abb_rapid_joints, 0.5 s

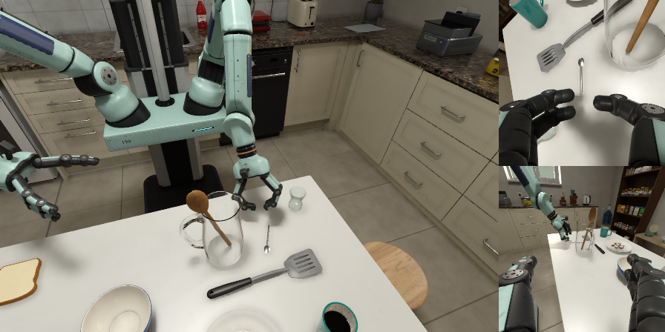R joints 33 26 -2 113 38 82 -78, 551 -270 231, 38 88 -29, 91 -40 -3, 152, tips 0 -92 177, 15 90 178, -15 90 178. L joints -21 40 -23 120 58 -18 12, 655 227 69, 53 10 -84, -37 -87 -34, 28, tips 0 29 158, 15 -20 160, -15 -21 160. Torso joints 455. Camera 1151 4 720, -71 25 -66, 32 95 2
T_ROB_R: MoveAbsJ [33.5,26.1,-2.1,113.4,37.8,81.9,-77.9], vmax, fine, tool0;
T_ROB_R: g_MoveTo 152.3;
T_ROB_R: Set_thumb [0.0,-91.8,176.7];
T_ROB_R: Set_index [15.2,90.1,178.2];
T_ROB_R: Set_middle [-15.2,90.1,178.2];
T_ROB_L: MoveAbsJ [-21.5,40.0,-23.0,120.0,58.4,-17.7,12.0], vmax, fine, tool0;
T_ROB_L: g_MoveTo 27.7;
T_ROB_L: Set_thumb [0.0,29.4,158.5];
T_ROB_L: Set_index [15.2,-20.5,160.2];
T_ROB_L: Set_middle [-15.2,-21.2,160.4];
Set_torso [455.0];

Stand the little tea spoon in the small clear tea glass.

T_ROB_R: MoveAbsJ [33.5,26.2,-2.1,113.3,37.7,81.9,-77.9], vmax, fine, tool0;
T_ROB_L: MoveAbsJ [-21.2,41.7,-22.5,119.5,59.0,-19.3,13.8], vmax, fine, tool0;
T_ROB_L: g_MoveTo 19.8;
T_ROB_L: Set_thumb [0.0,23.3,158.0];
T_ROB_L: Set_index [15.2,-17.9,159.7];
T_ROB_L: Set_middle [-15.2,-18.2,159.9];
